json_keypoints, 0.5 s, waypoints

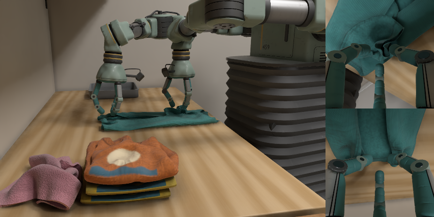R 647 -110 49, 13 8 -99, 64 76 14, 29, tips 0 -23 147, 20 12 147, -20 11 146. L 401 -104 51, 1 3 -100, 89 -46 -1, 38, tips 0 27 147, 23 -13 147, -23 -14 147. Base. Camera 819 831 289, -34 -91 -24, -94 35 0
{"right": {"points": [632.2, -118.6, 167.3, 631.7, -128.2, 45.2, 663.2, -90.8, 52.1], "thumb": [0.0, -22.7, 146.5], "index": [19.7, 11.6, 146.7], "middle": [-19.7, 11.2, 146.4]}, "left": {"points": [400.2, -107.0, 171.3, 426.7, -116.9, 51.2, 375.3, -90.3, 51.6], "thumb": [0.0, 27.1, 146.8], "index": [23.2, -13.2, 146.6], "middle": [-23.3, -13.7, 147.0]}, "base": [0.0, 0.0, 0.000]}

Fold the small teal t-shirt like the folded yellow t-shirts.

{"right": {"points": [613.4, -112.8, 208.2, 616.6, -121.6, 86.1, 647.2, -84.9, 93.9], "thumb": [0.0, -22.8, 146.5], "index": [19.8, 11.8, 146.7], "middle": [-19.2, 11.2, 146.3]}, "left": {"points": [405.4, -65.8, 204.5, 432.9, -78.4, 84.6, 379.4, -51.9, 84.4], "thumb": [0.0, 27.6, 146.8], "index": [24.1, -14.2, 146.6], "middle": [-23.4, -13.9, 147.0]}, "base": [0.1, 0.0, 0.001]}
